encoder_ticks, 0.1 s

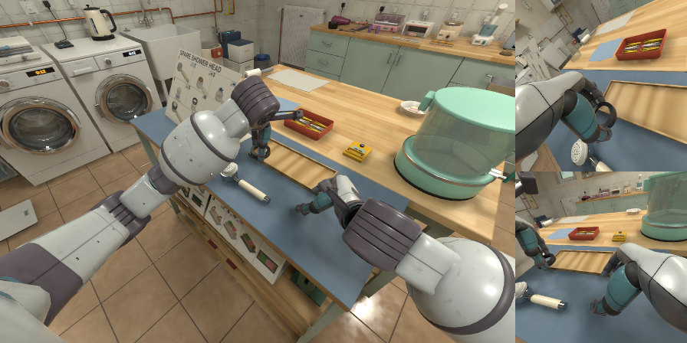R joints 79 39 -66 135 18 -80 112, 612 47 68, 19 61 -77, 95 -30 0, 40, tips 22 16 153, 22 98 154, 9 54 93. L joints 70 35 -29 118 18 -111 59, 735 248 85, 2 -1 -100, -87 -49 -1, 58, tips 21 -18 153, 34 -97 154, 9 -96 154. Torso joints 362. Base. Head 24 44. Camera 232 34 515, 65 29 -70, 40 -91 0
2950,2497,1294,3584,2250,1140,3327,40,22,16,153,22,98,154,9,54,93,2840,2442,1723,3387,2254,785,2722,58,21,-18,153,34,-97,154,9,-96,154,362,0,0,2048,2320,2553

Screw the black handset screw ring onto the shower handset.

2955,2437,1273,3562,2220,1106,3337,40,22,17,153,21,98,154,9,55,93,2830,2490,1715,3428,2274,734,2810,44,22,-33,152,33,-90,154,9,-91,153,361,0,0,2048,2319,2553
